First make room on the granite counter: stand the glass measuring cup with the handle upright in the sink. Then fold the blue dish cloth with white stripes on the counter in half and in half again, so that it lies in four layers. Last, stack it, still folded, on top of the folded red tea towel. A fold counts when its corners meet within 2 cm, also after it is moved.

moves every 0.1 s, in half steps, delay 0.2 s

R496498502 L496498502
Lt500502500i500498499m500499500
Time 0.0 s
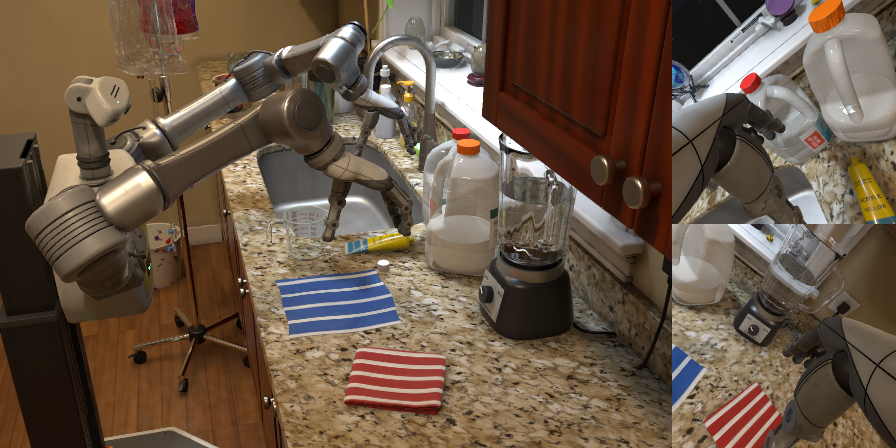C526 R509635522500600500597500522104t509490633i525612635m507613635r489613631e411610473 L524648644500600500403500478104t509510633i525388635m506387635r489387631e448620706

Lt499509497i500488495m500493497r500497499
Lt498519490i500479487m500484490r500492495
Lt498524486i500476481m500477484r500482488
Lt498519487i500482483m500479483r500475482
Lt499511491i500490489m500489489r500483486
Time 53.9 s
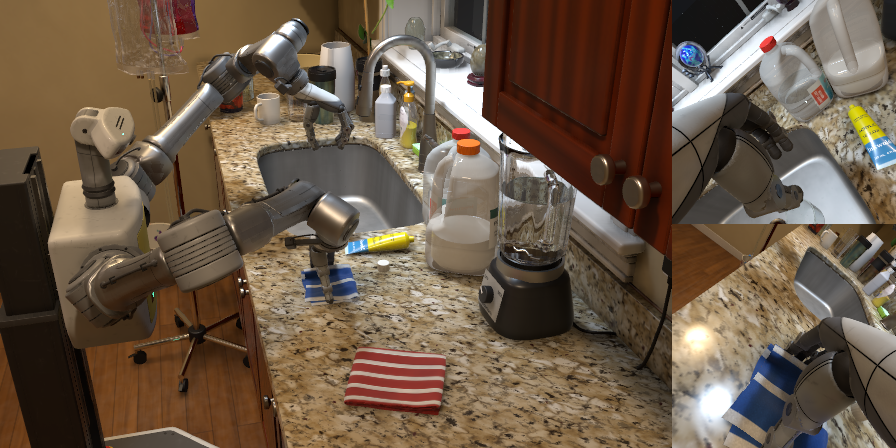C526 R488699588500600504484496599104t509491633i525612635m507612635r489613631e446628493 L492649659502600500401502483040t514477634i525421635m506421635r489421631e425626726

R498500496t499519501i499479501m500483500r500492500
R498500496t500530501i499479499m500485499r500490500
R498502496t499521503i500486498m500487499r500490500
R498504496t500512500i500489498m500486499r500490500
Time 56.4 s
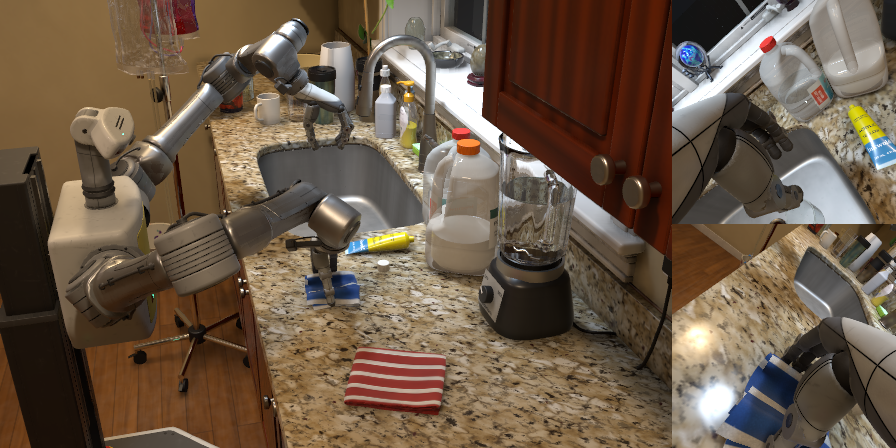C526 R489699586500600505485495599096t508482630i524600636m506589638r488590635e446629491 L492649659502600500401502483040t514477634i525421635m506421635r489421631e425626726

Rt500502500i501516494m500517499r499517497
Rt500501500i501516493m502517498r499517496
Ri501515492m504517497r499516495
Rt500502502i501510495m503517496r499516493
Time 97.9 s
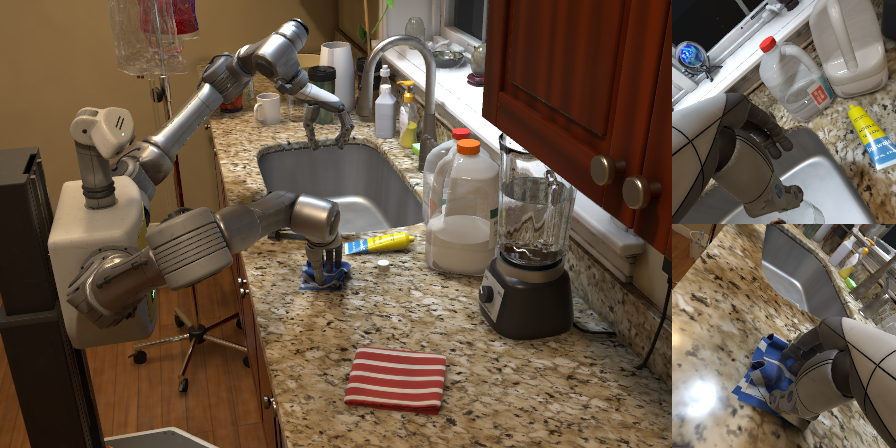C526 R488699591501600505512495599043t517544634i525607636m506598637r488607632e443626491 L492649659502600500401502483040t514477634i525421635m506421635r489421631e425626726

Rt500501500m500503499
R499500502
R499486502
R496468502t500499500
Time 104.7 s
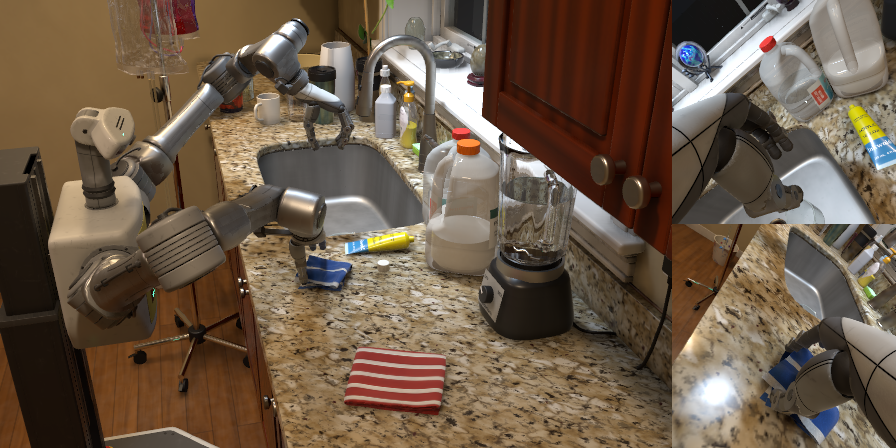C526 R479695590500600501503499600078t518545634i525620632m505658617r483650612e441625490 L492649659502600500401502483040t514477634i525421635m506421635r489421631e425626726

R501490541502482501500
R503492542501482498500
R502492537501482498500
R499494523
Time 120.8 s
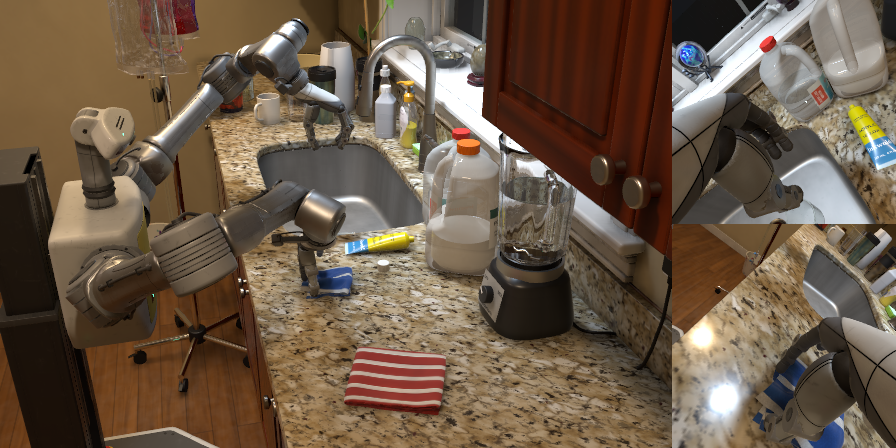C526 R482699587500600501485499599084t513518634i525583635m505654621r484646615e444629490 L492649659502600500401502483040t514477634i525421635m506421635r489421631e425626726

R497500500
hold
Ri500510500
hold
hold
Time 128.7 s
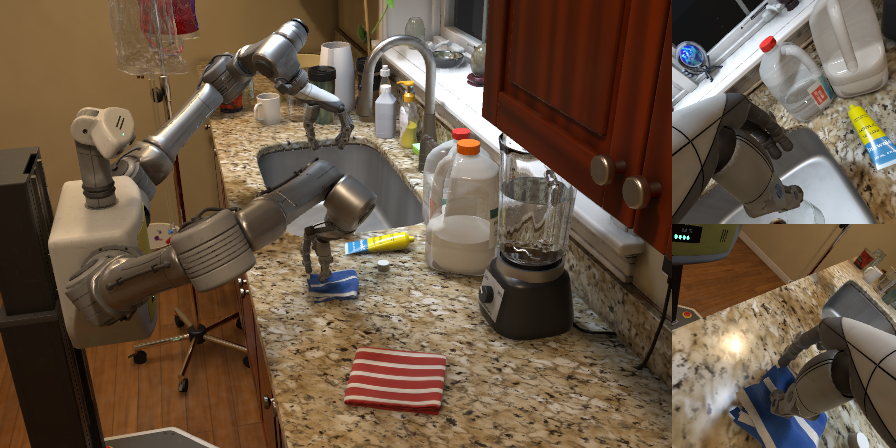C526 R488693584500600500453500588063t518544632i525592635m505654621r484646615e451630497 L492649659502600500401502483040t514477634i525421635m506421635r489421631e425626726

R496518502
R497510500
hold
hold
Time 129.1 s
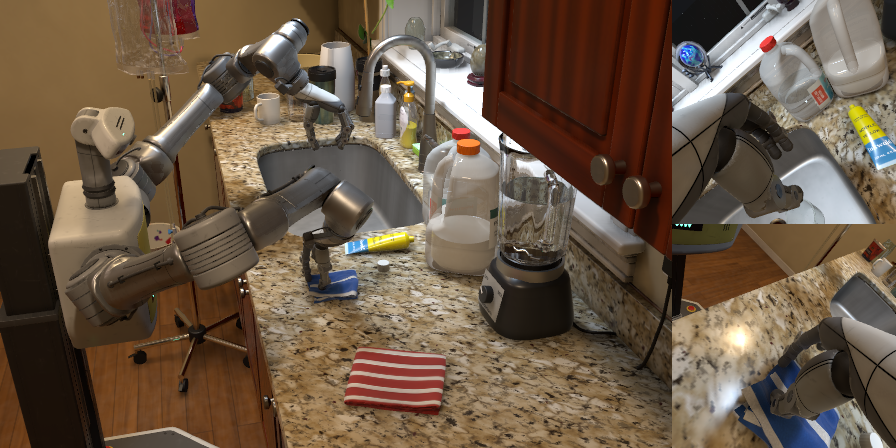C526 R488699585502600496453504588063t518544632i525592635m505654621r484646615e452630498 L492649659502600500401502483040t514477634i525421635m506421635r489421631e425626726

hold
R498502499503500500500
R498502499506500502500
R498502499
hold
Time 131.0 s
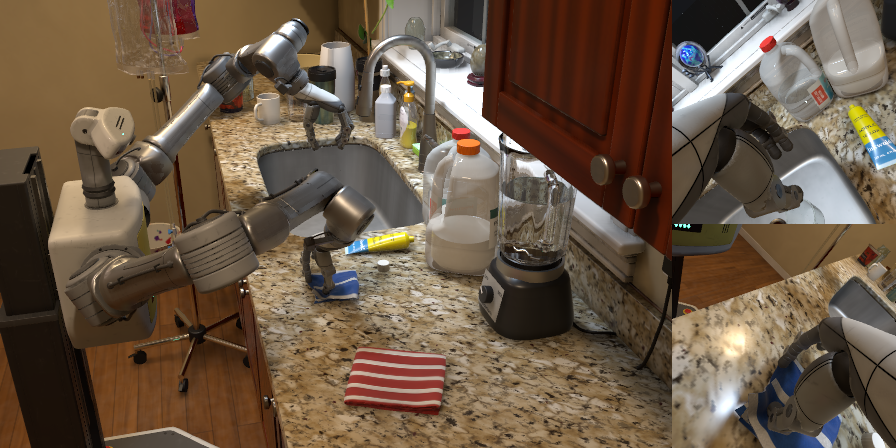C526 R488699585500600499453501588079t515527632i525592635m505654621r484646615e452631497 L492649659502600500401502483040t514477634i525421635m506421635r489421631e425626726

Rt499496501
hold
Rt499496501
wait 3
R500502500502494501500t500498501
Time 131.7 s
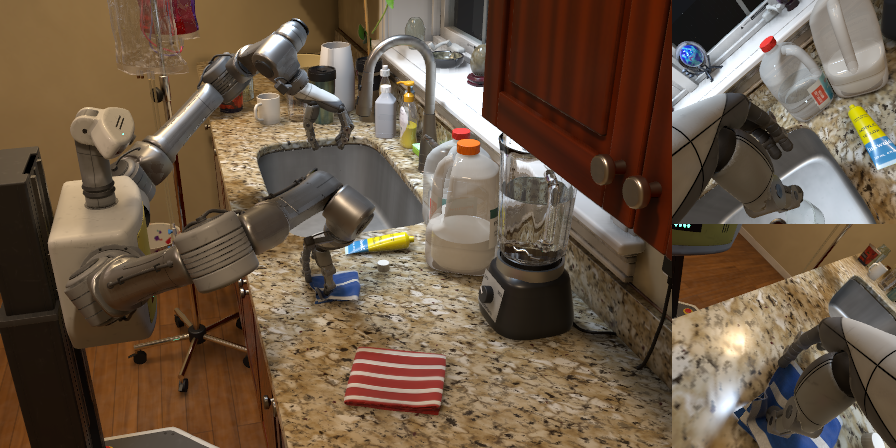C526 R488699585501600499453501588081t515525633i525592635m505654621r484646615e452631497 L492649659502600500401502483040t514477634i525421635m506421635r489421631e425626726

R502502501502488501500
R503502503502486501500
R503504503502486501500
hold
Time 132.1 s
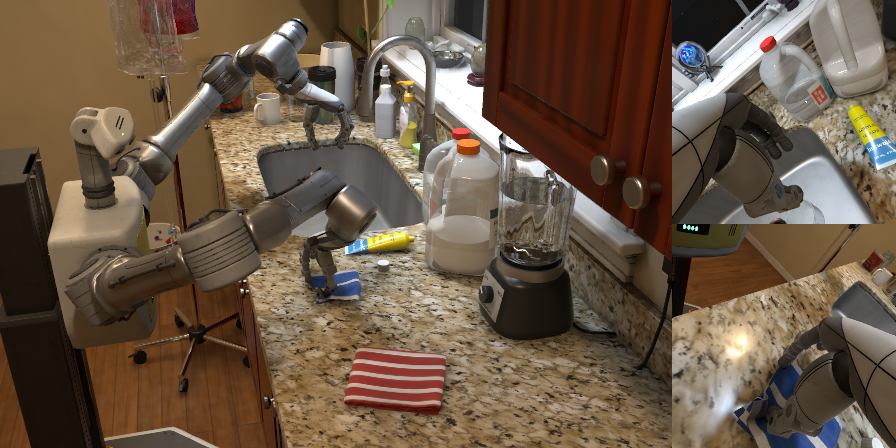C526 R488699585500600500447500585081t514525633i525592635m505654621r484646615e453632499 L492649659502600500401502483040t514477634i525421635m506421635r489421631e425626726

hold
hold
R500488500
R500474500
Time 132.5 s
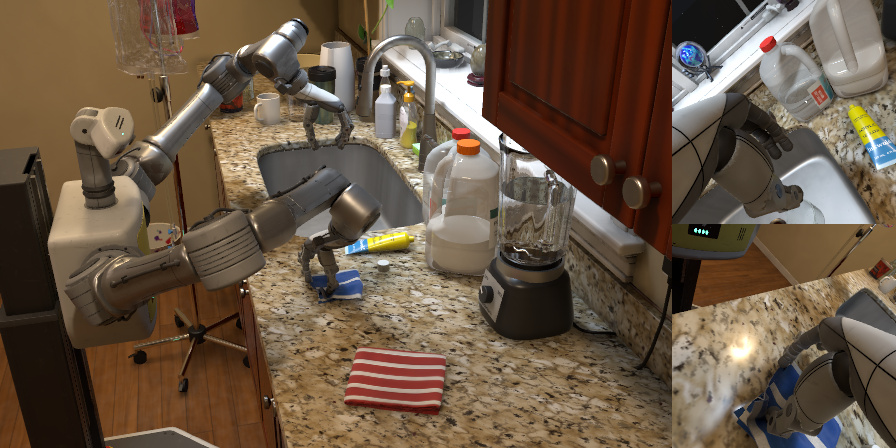C526 R488699586500600500444500583081t514525633i525592635m505654621r484646615e454632499 L492649659502600500401502483040t514477634i525421635m506421635r489421631e425626726

R499466502502502501500
R499464504500508500500
R502470507498516499500
R505478510497524497500
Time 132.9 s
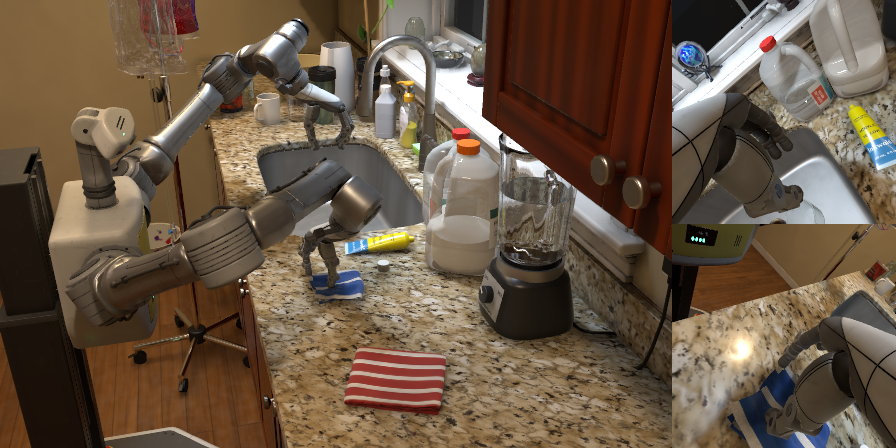C526 R489693586499600500447500585083t514524634i525592635m505654621r484646615e453630499 L492649659502600500401502483040t514477634i525421635m506421635r489421631e425626726

R505484512497526497500
R504488511497524497500
R500492506
R499496502500504500500
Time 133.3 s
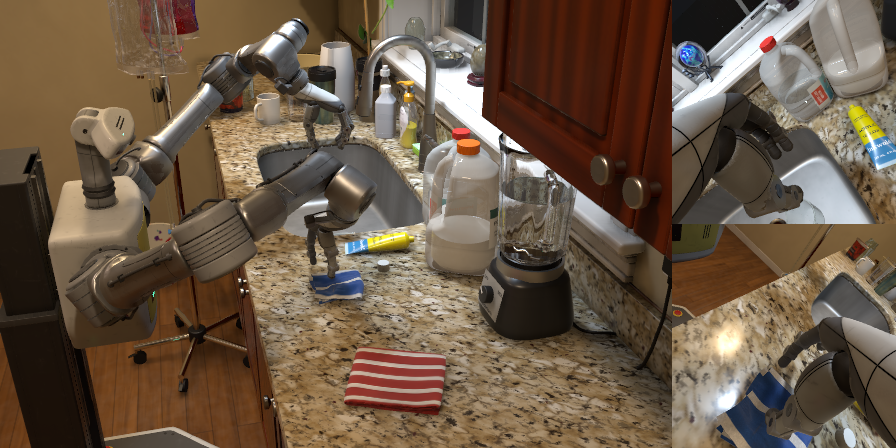C526 R490689588501600497463503593083t514523634i525592635m505654621r484646615e450627499 L492649659502600500401502483040t514477634i525421635m506421635r489421631e425626726

hold
hold
Ri500507500m500491505r498508492
Ri499505501m501485510r497510490
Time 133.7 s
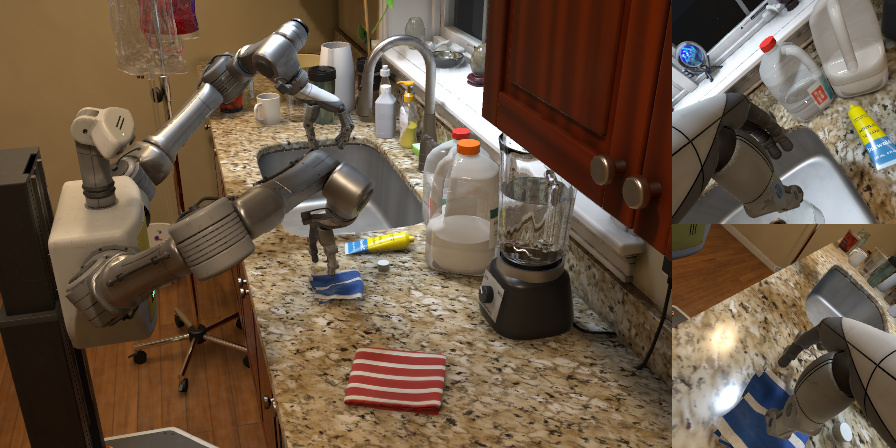C526 R490689588501600497465503593083t514523634i525592635m505654621r484646615e450627499 L492649659502600500401502483040t514477634i525421635m506421635r489421631e425626726

Ri500516498m502484510
Ri500516497m502484508
Ri501516496m501483507
Ri501516495m500483506
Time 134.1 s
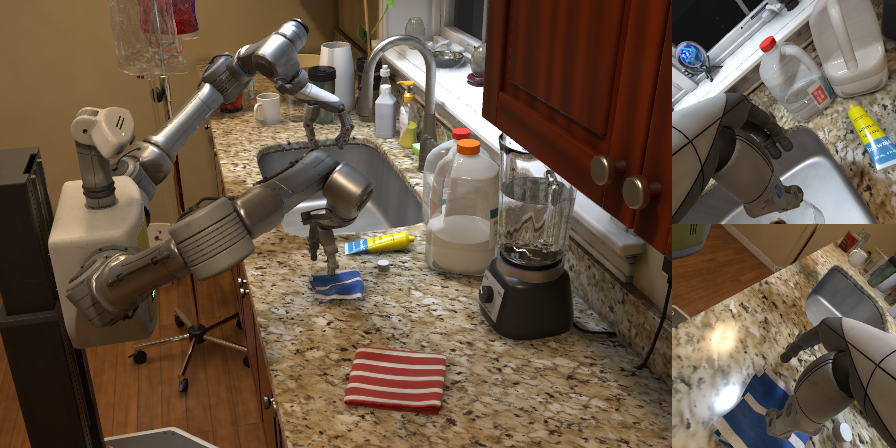C526 R490689588501600497464503593082t514523634i525609634m507634633r481656606e450627499 L492649659502600500401502483040t514477634i525421635m506421635r489421631e425626726

Ri501516494m500483505
Ri501515492m500483503
Ri501514492m500482502
Ri501513491m500482501
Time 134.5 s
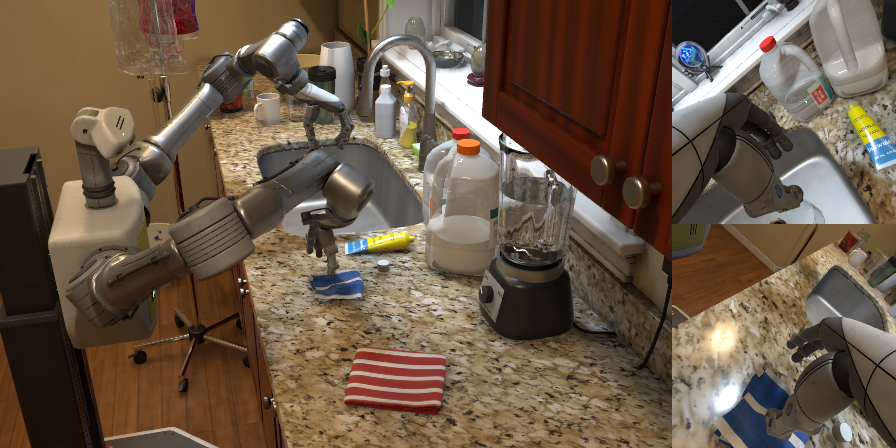C526 R490689588501600497464503593081t514523634i526629626m507611640r481656606e450627499 L492649659502600500401502483040t514477634i525421635m506421635r489421631e425626726

Ri501512491m499483500
Ri501509492m499487499
R498500499500502500500i501509491m500492498
R498500496500510500500i501509491m500495498
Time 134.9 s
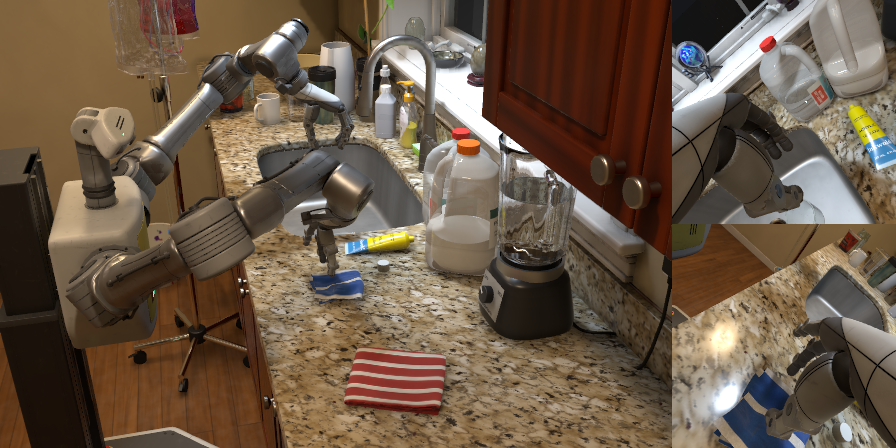C526 R490689588501600497464503593077t514523634i528645615m507589640r481656606e450627499 L492649659502600500401502483040t514477634i525421635m506421635r489421631e425626726

R498498490501520498500i501507492m500496497
R498498487501530498500m500496497
R498500485500534500500m500497497
R498500485500534500500m500498499
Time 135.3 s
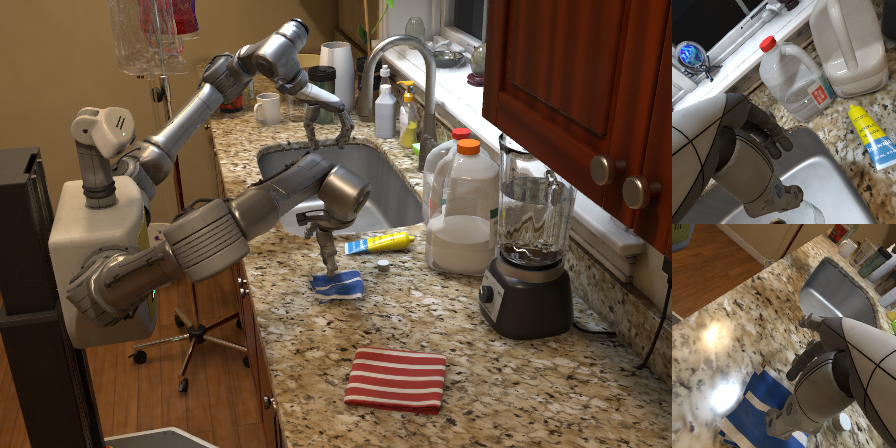C526 R491689587501600498478502598079t514523634i529654605m507582636r481656606e447626495 L492649659502600500401502483040t514477634i525421635m506421635r489421631e425626726

R498500485501534498500t500499500
R499500486501536498500
R499500486501536498500
R498500485501534498500t500499500e477502477
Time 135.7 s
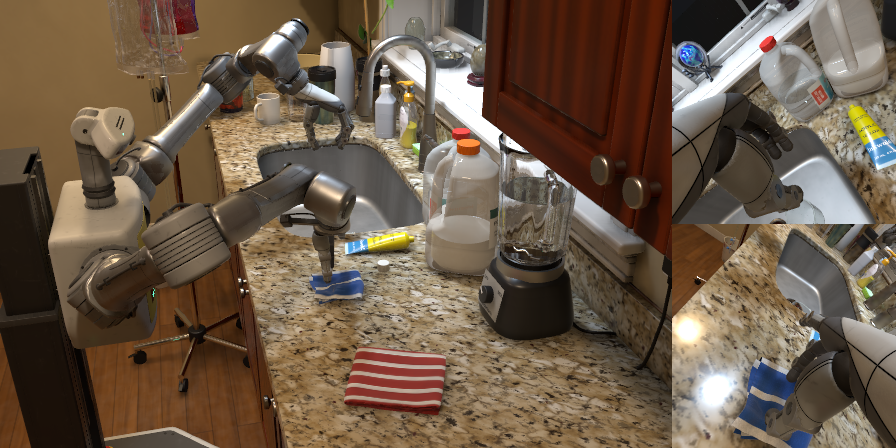C526 R491690583500600498505502600078t514523634i529655604m507580635r481656606e440625490 L492649659502600500401502483040t514477634i525421635m506421635r489421631e425626726

R498500485500534500500
R499500483500536500500
R499498486501536498500
R498498485501534498500
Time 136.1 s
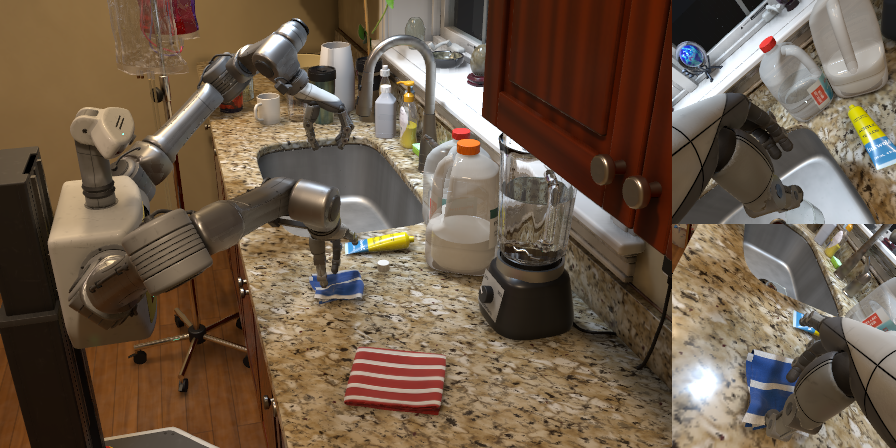C526 R491690580500600499532501595079t514522634i529655604m507580635r481656606e435625485 L492649659502600500401502483040t514477634i525421635m506421635r489421631e425626726

R498500485500534500500
R499500489500530500500
R498500493501522498500
R497498495501512498500
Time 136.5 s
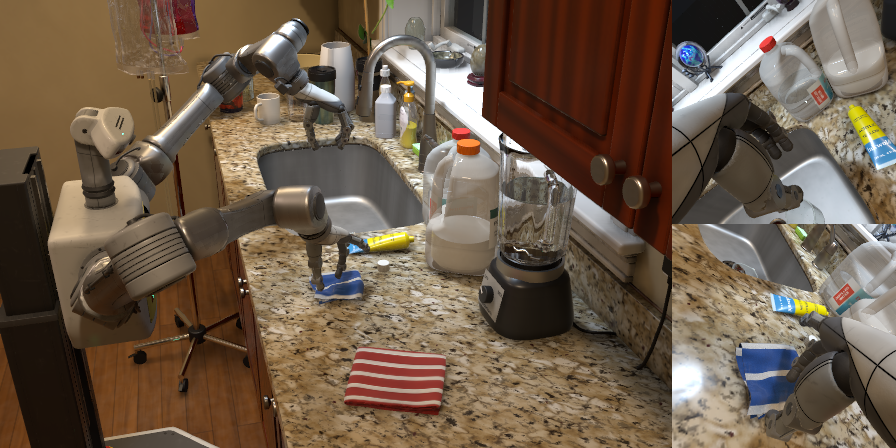C526 R491690576499600500554500584079t514522634i529655604m507580635r481656605e430624482 L492649659502600500401502483040t514477634i525421635m506421635r489421631e425626726

R497498497
hold
hold
hold
hold
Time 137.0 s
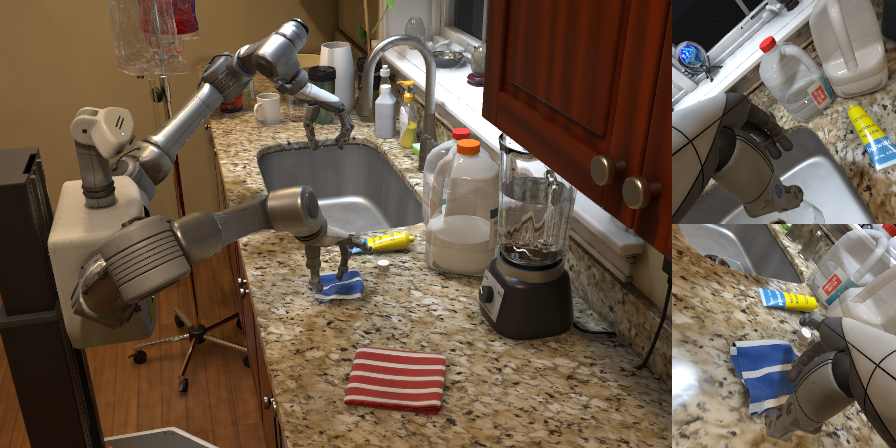C526 R491690576500600501559500581079t514522634i529655604m507580635r481656605e429625481 L492649659502600500401502483040t514477634i525421635m506421635r489421631e425626726

R496514499496500502500
R497530497495500503500
R497532497
R496524499
R497518500
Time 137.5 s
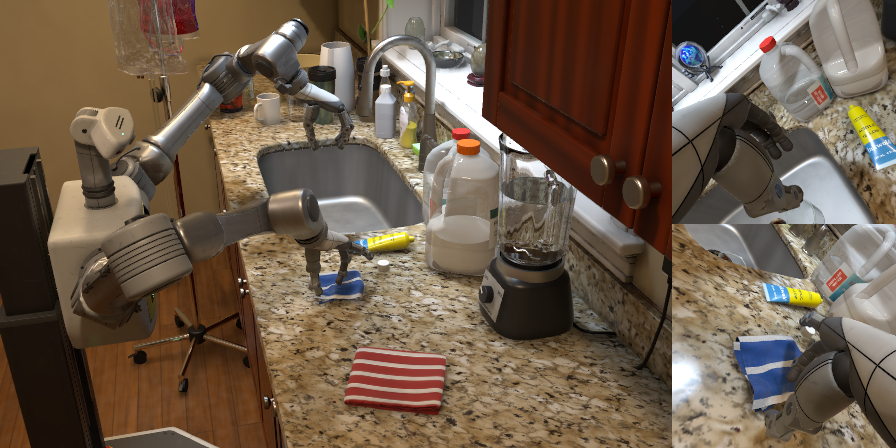C526 R491695575498600498559503581079t514522634i529655604m507580635r481656605e431625483 L492649659502600500401502483040t514477634i525421635m506421635r489421631e425626726

R497514500
R497508500
hold
hold
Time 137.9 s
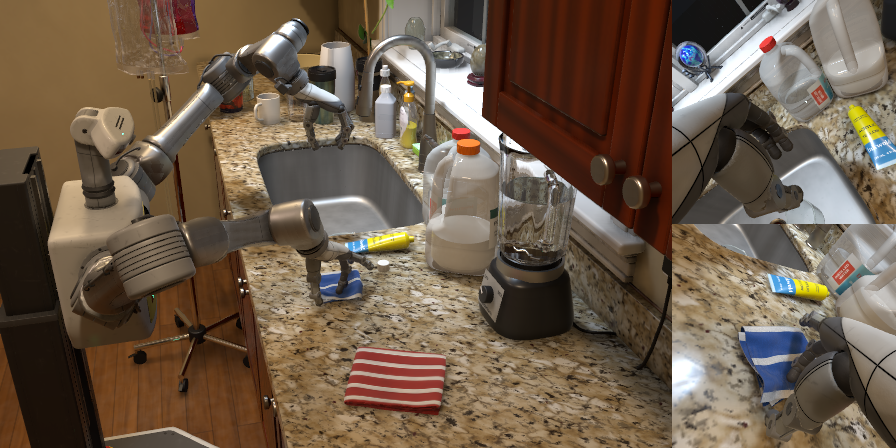C526 R491698575499600498559502581079t514522634i529655604m507580635r481656605e431625483 L492649659502600500401502483040t514477634i525421635m506421635r489421631e425626726

Rt499492499
Rt501505499
Rt503519498
Rt504521498
Rt503515498
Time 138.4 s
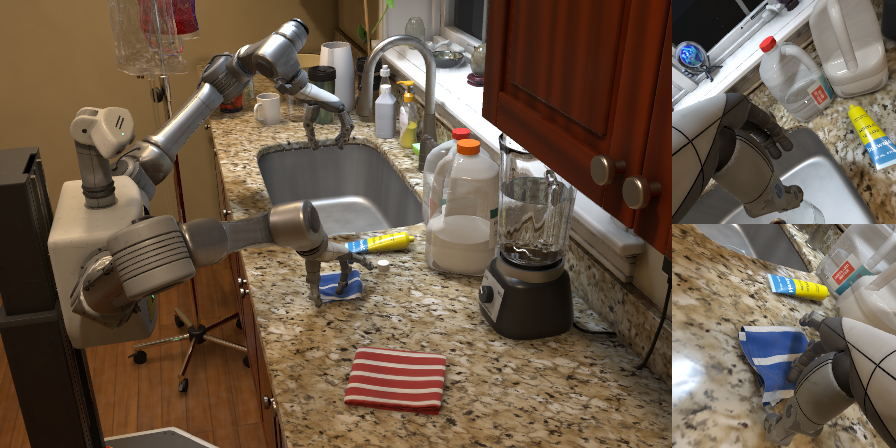C526 R491698575499600498559502581078t514523633i529655604m507580635r481656605e431625483 L492649659502600500401502483040t514477634i525421635m506421635r489421631e425626727

hold
hold
hold
hold
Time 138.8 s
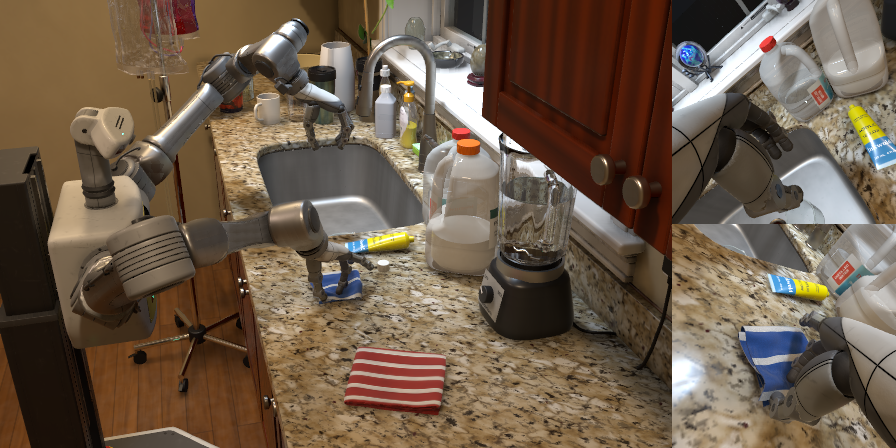C526 R491698575499600498559502581059t517542631i529655604m507580635r481656605e431625483 L492649659502600500401502483040t514477634i525421635m506421635r489421631e425626727

R497504497507500495500
R497506497515500489500
R495506496519502487500
R494506498516500488500
R496504499509500492500
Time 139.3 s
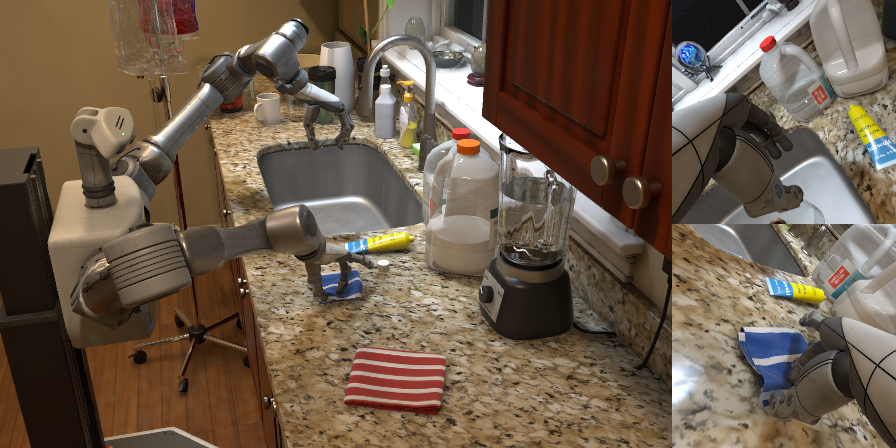C526 R491699575504600506559493581058t517542631i529655604m507579635r481656605e429630477 L492649659502600500401502483040t514477634i525421635m506421635r489421631e425626727

R497502500
hold
hold
Rm500509500
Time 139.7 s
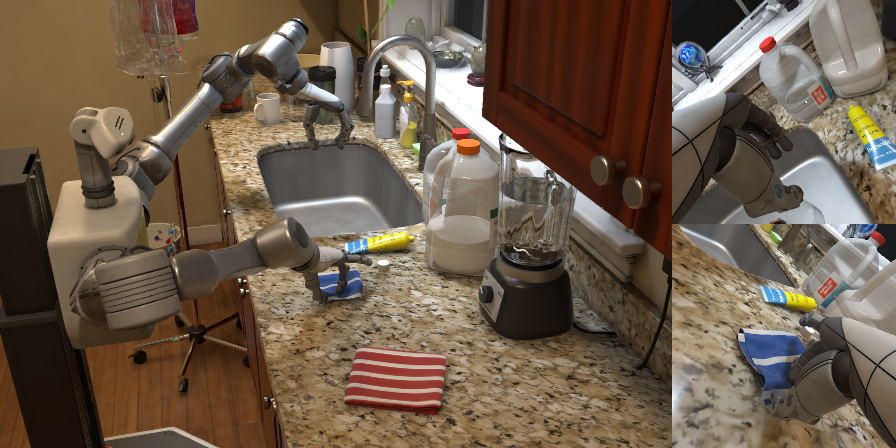C526 R491699575509599512558485580058t518543631i529655604m507579635r481656605e428633474 L492649659502600500401502483040t514477634i525421635m506421635r489421631e425626726

Rm500513501
Rm500513501
Rm500509500
hold
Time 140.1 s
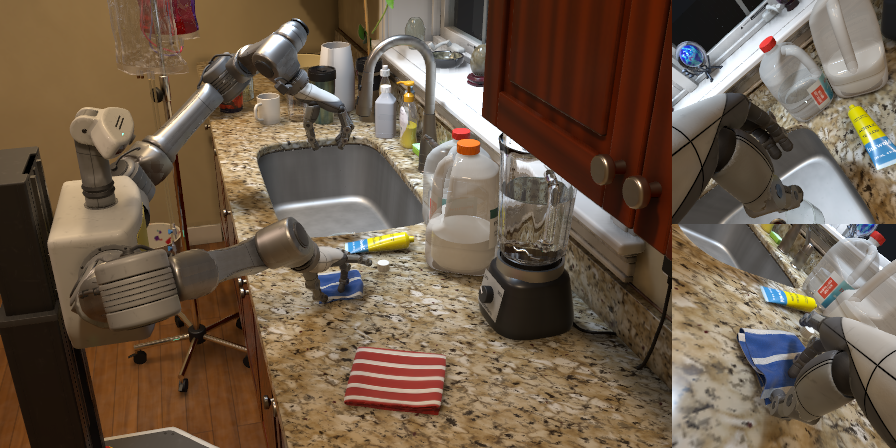C526 R491699575509599512558485580064t518543631i529655604m507591636r481656605e428633474 L492649659502600500401502483040t514477634i525421635m506421635r489421631e425626726

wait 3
Rt500499500
Rt500500499
hold
hold
Rt500501500
hold
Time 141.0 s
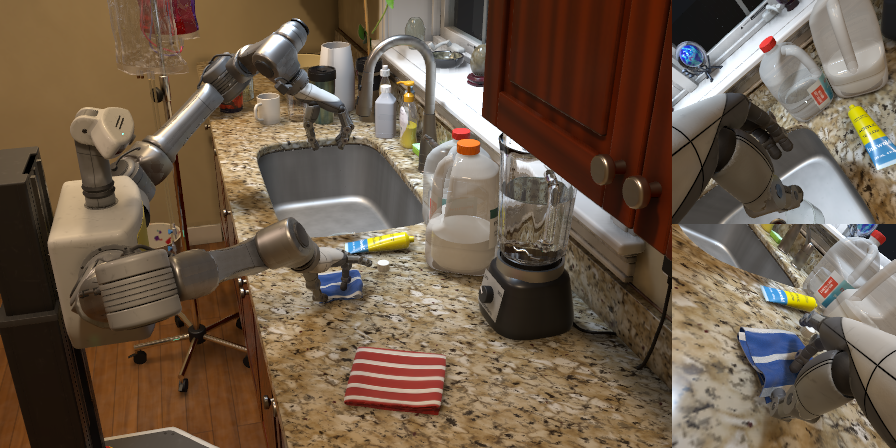C526 R491700575509599512558485580065t518544629i529655604m507596635r481656605e428633475 L492649659502600500401502483040t514477634i525421635m506421635r489421631e425626726

R497500500499500502500
R499502502496500505500t500499500
R499502502493500505500
hold
Rt500499500
hold
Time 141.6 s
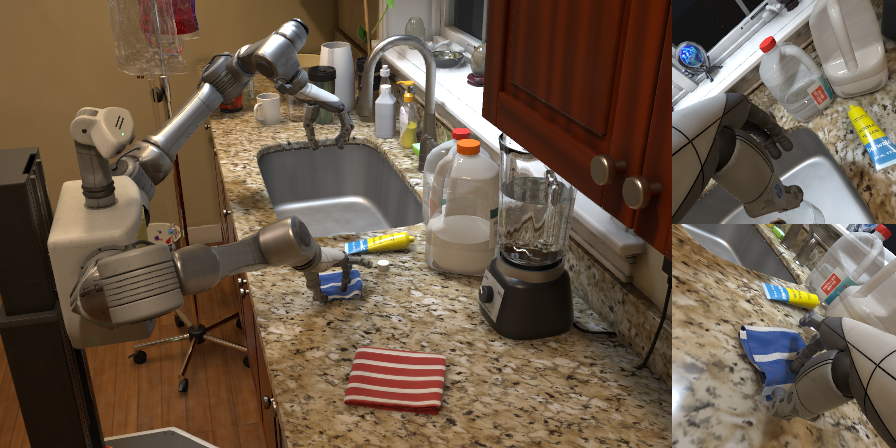C526 R491700575506599509559489580064t518545629i529655604m507596635r481656605e429631476 L492649659502600500401502483040t514477634i525421635m506421635r489421631e425626726

hold
Rm500508500
hold
hold
hold
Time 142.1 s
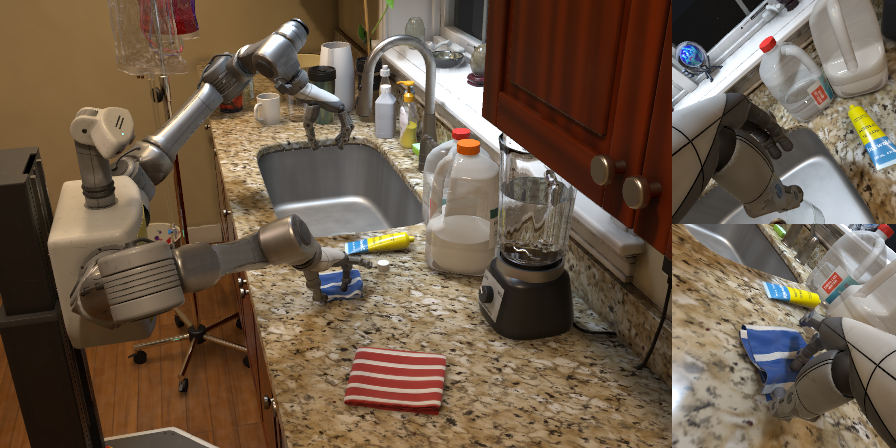C526 R491700575506599509559489580067t518545628i529655604m507602635r481656605e429631476 L492649659502600500401502483040t514477634i525421635m506421635r489421631e425626726

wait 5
R502492504488500508500e515474529
R503484505477500517500e523452552
R499476507482498514500
R496470505492496506500
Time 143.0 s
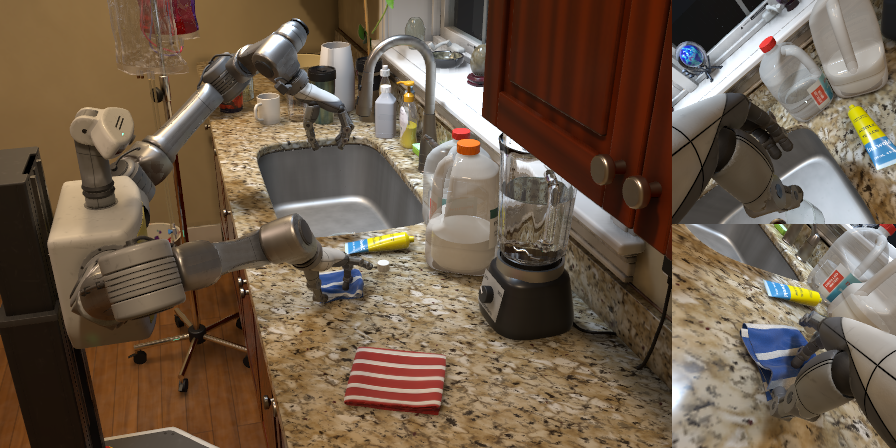C526 R491699575502600503559497581068t518545628i529655604m507604635r481656605e431626481 L492649659502600500401502483040t514477634i525421635m506421635r489421631e425626726

R497466500
R498468499498498499500
R500470500497496500500
R500472500
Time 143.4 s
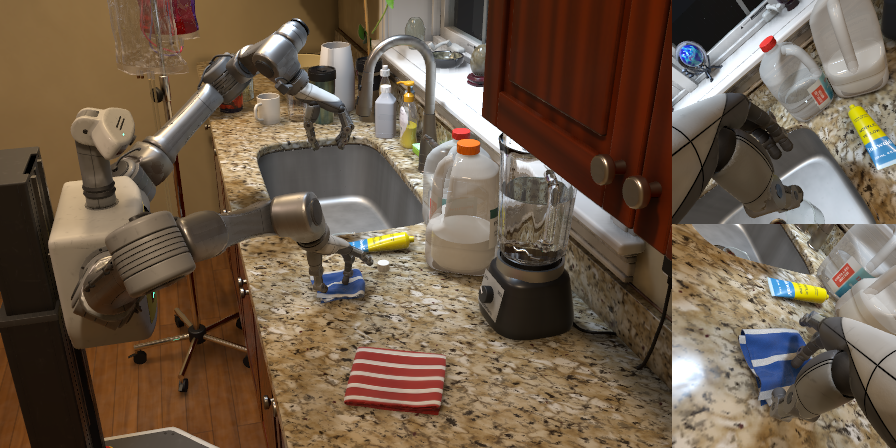C526 R491693575497600497558504582069t518545629i529655604m507604635r481656605e430624483 L492649659502600500401502483040t514477634i525421635m506421635r489421631e425626726

R499482502
hold
hold
R498498499
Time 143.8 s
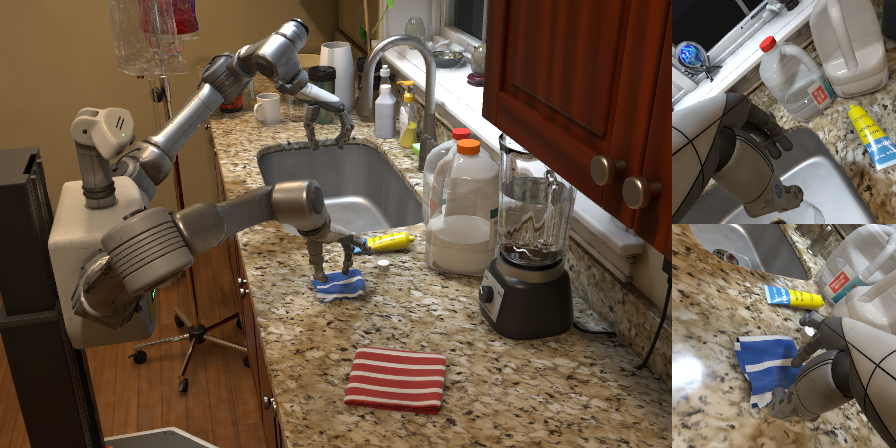C526 R491689575497600496556505583069t518544629i529655604m507604635r481656605e430623484 L492649659502600500401502483040t514477634i525421635m506421635r489421631e425626726

Rm500492500
Rm500487500
hold
hold
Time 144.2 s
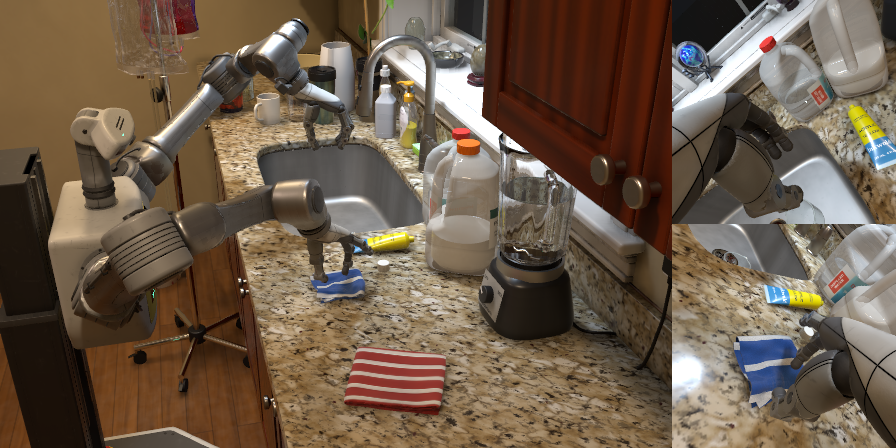C526 R491689575497600496556505583065t518544629i529655604m507597635r481656605e430623484 L492649659502600500401502483040t514477634i525421635m506421635r489421631e425626726

hold
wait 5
R497512500508502494500
R496526499515504489500
R495532496519504487500
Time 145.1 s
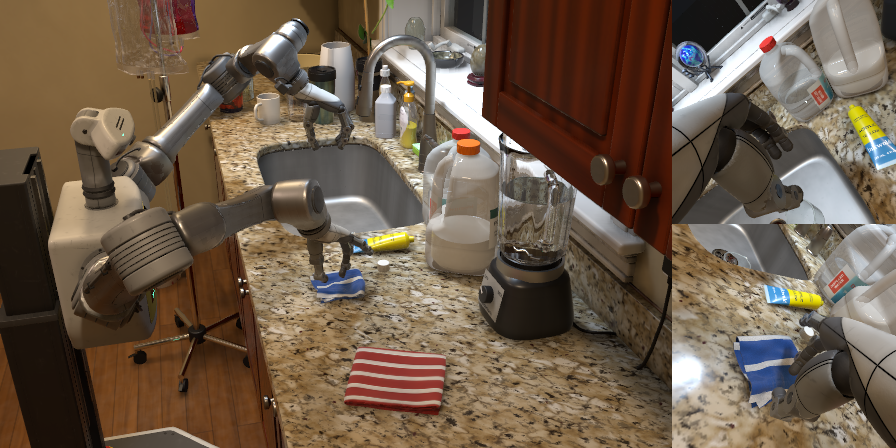C526 R491689575498600496556504582062t518544629i529655604m507592635r481656605e429624482 L492649659502600500401502483040t514477634i525421635m506421635r489421631e425626726

R496532499519502487500
R494528500514502491500
R496524502507502495500
R496520502
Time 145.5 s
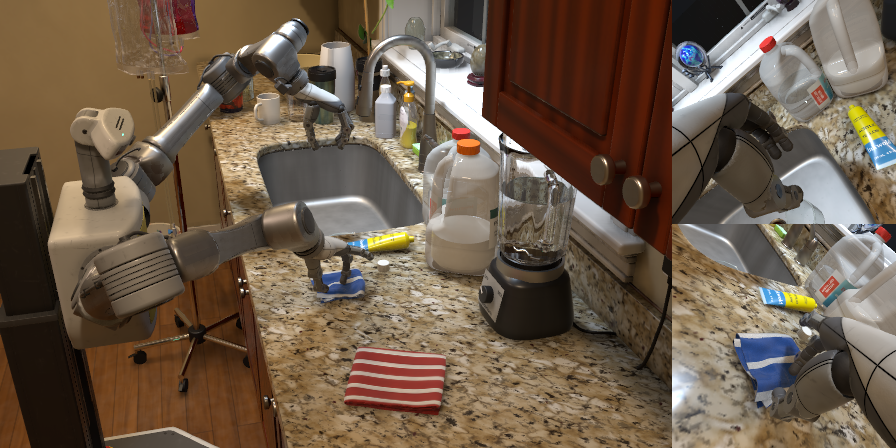C526 R491696575506599509558489581062t518544629i529655604m507592635r481656605e427631476 L492649659502600500401502483040t514477634i525421635m506421635r489421631e425626726

R496518502
R497510500
hold
hold
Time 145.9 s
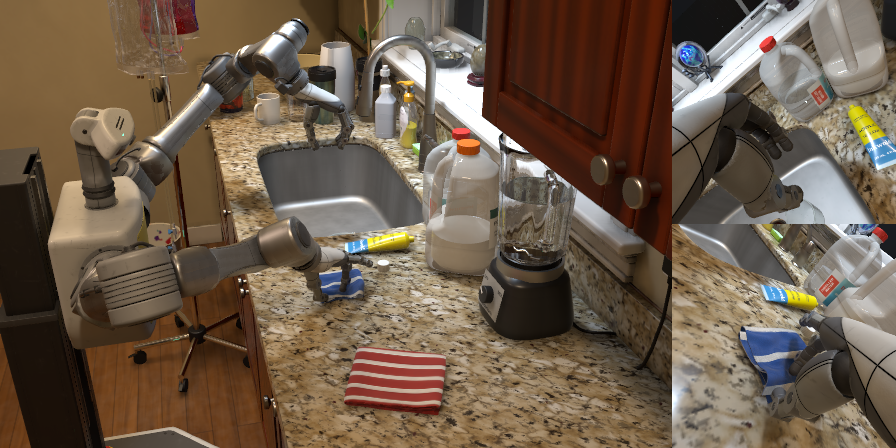C526 R491700575508599511559486580062t518545628i529655604m506591635r481656605e428633475 L492649659502600500401502483040t514477634i525421635m506421635r489421631e425626726

hold
Rm500507500
hold
Rm500506501
Rt500499500
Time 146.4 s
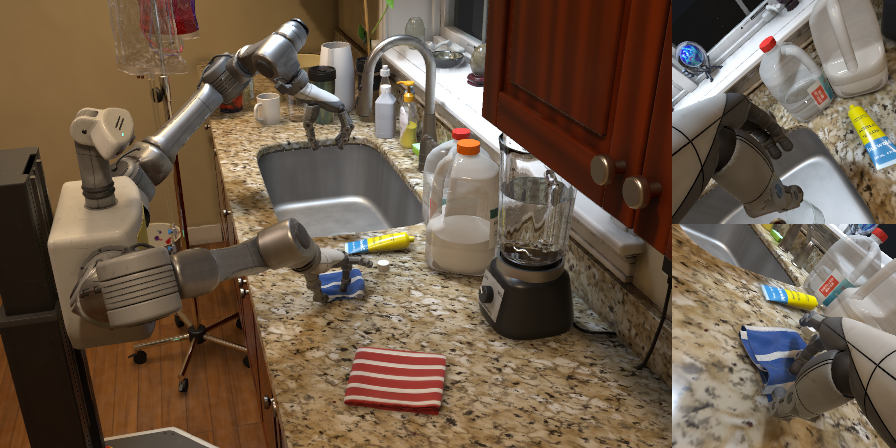C526 R491700575508599511559486580064t518546628i529655604m507597635r481656605e428633475 L492649659502600500401502483040t514477634i525421635m506421635r489421631e425627726

hold
Rt500499500
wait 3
R499502502
R499502502500500500500
hold
hold
Rm500509500
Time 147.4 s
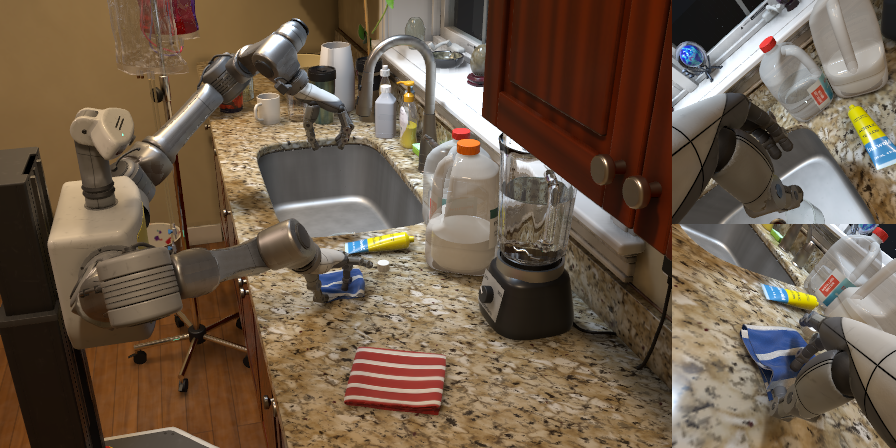C526 R491701575508599512559486580064t518546627i529655604m507598635r481656605e428633475 L492649659502600500401502483040t514477634i525421635m506421635r489421631e425627726

hold
hold
Rt500499500
hold
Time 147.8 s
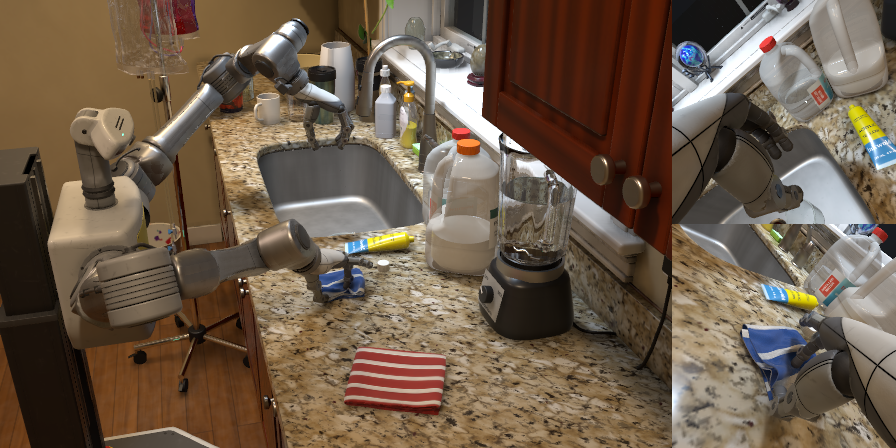C526 R491701575508599512559486580068t519546626i529655604m507607635r481656605e428633475 L492649659502600500401502483040t514477634i525421635m506421635r489421631e425627726

hold
Rt500499500
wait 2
R502492501488500508500t500500501
R502482504475500516500t500500501
R499474507480498514500
R499470504t500499500
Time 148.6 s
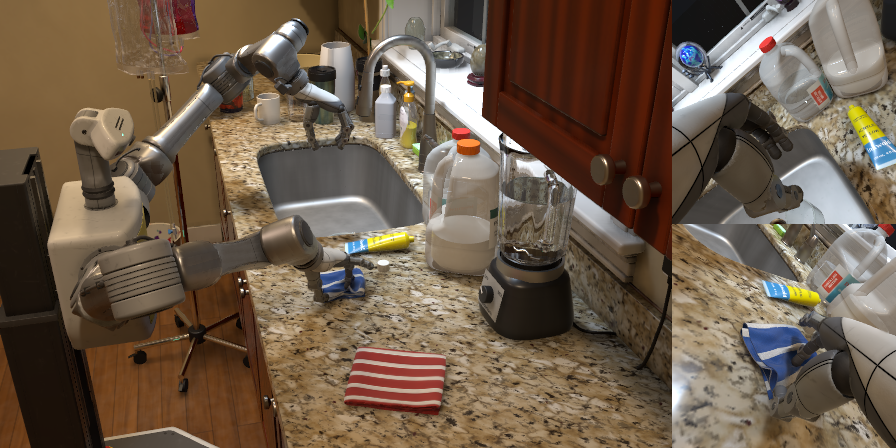C526 R491699575502600503559496581069t518546627i529655604m507608635r481656605e430627481 L492649659502600500401502483040t514477634i525421635m506421635r489421631e425626726

R498468499496496502500
R497466497
R500468500497498503500e505496504
R502472501497498503500
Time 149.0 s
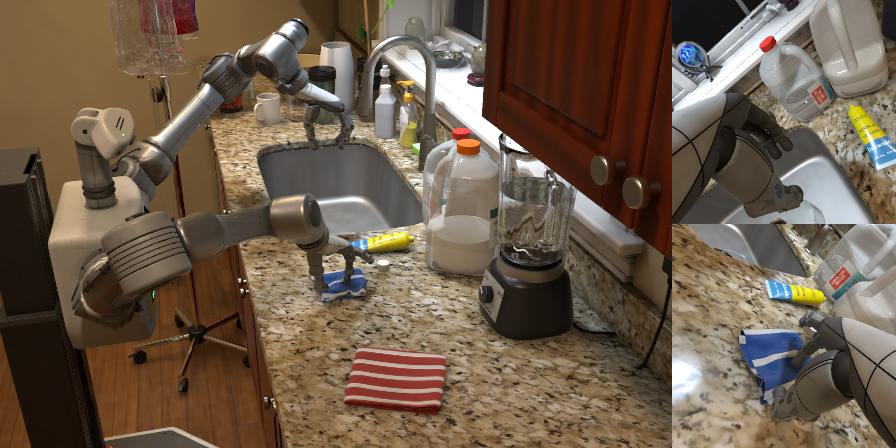C526 R491693575499600499557502582070t518545627i529655604m507607635r481656605e429624483 L492649659502600500401502483040t514477634i525421635m506421635r489421631e425626726

R500482500
R497492500
hold
hold
